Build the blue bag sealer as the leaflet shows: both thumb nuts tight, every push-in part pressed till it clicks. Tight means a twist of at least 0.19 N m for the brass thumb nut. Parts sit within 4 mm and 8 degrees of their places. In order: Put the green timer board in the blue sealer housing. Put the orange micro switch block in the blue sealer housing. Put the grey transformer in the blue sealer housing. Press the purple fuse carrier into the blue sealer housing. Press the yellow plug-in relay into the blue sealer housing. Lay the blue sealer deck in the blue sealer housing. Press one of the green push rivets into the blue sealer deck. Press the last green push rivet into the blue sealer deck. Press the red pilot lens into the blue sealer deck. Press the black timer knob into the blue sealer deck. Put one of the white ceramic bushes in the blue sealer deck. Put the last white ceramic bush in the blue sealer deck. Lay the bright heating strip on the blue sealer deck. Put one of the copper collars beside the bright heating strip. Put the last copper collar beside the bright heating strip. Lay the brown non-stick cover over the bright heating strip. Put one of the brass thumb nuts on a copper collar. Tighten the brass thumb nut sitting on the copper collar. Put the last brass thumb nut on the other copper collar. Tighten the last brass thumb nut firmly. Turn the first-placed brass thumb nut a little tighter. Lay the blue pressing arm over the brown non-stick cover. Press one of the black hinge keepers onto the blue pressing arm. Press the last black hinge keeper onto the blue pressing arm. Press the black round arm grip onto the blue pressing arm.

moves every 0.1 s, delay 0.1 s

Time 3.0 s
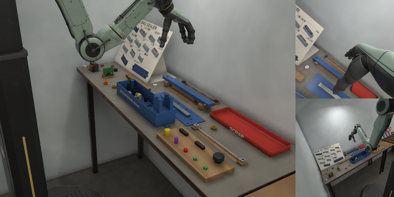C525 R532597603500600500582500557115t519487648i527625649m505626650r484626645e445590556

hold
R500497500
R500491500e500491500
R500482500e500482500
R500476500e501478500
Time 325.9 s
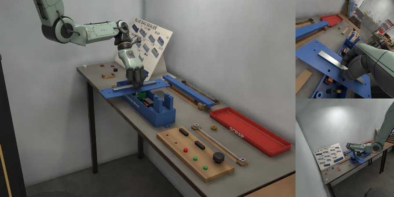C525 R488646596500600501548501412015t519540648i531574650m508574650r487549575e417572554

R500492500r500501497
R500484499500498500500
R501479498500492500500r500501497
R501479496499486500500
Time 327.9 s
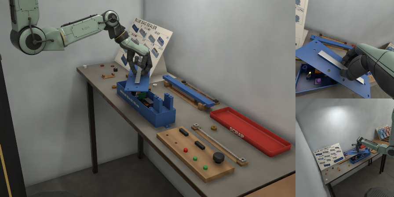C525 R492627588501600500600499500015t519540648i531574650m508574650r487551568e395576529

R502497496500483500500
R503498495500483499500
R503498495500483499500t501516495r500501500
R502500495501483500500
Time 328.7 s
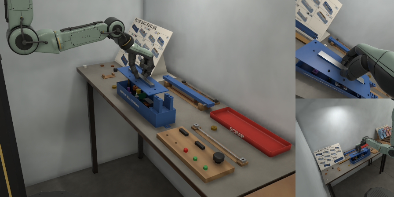C525 R494631585502600501588498548015t519540648i531574650m508574650r487552568e391575528

R499499500
hold
hold
hold
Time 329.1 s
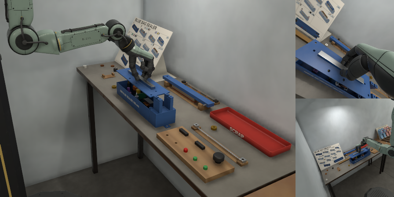C525 R494632585502600501587498549015t519540648i531574650m508574650r487552568e391575529

R500502498499501500500
R500505497498501501500
R500503498498501501500
hold
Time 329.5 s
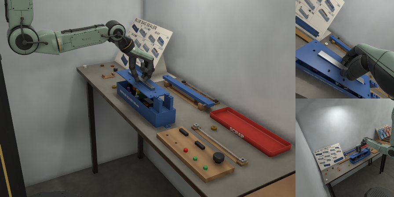C525 R494634584501600500587499549015t519540648i531574650m508574650r487552568e392575529

hold
Rm499491496
hold
hold
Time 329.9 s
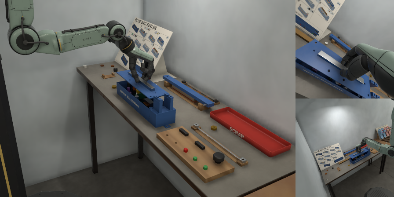C525 R494634584501600499588500548015t519540648i531574650m508574650r487552568e392575529

R500499499500499500500
hold
R501500499
R500501500
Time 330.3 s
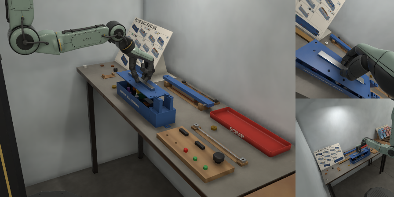C525 R494634584501600499587500549015t519540648i531574650m508574650r487552568e392575529

R500502500
R500502500
R500502500
R500501500
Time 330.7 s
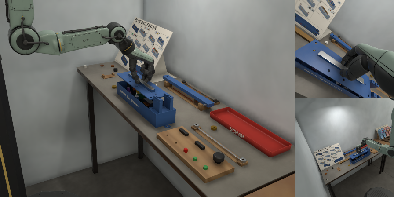C525 R494635584501600499587500549015t519540648i531574650m508574650r487552568e392575529

hold
hold
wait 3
R499504500
R499509500
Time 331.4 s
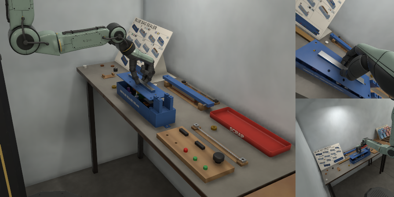C525 R495636584501600499587500549015t519540648i531574650m508574650r487552568e392575529

R500510499
R500509500
R500509500
R500510500
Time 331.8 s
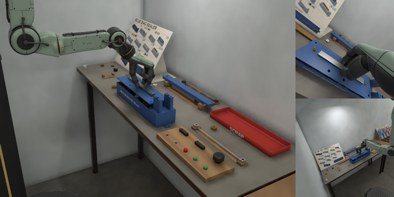C525 R494641584501600499587500549015t519540648i531574650m508574650r487552568e392575529

R500509500
R500508500
R500504500
hold
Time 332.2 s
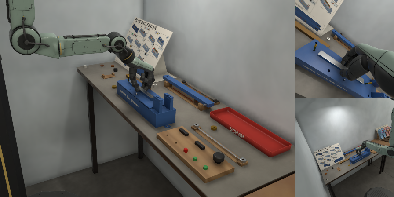C525 R495645584501600499587500549015t519540648i531574650m508574650r487552568e393576529

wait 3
R499501500t500508498i499496499m500495498
Rt500499500i500499500m500499500
Ri500501500m500501500
R500501499t500499500
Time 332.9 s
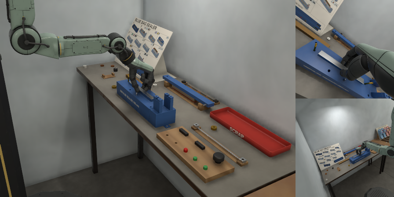C525 R494646584501600499587500549017t519539648i531575650m508575650r487552568e393576529

Rt500499500i500501500m500501500
Ri500501500m500501500
Rt500494500i500505500m500505500r500500501
Rt500491500i500508500m500507500r500498505
Rt500489500m500505500r500497508
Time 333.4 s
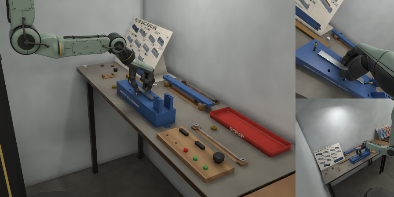C525 R494646584501600499587500549023t519537648i531578650m508578650r487552568e393576529

Rt501491500r500497508
Rt501494500i500503500r500499506
Rr500500504
R500496501t500501500i499500500m500499499r500500503
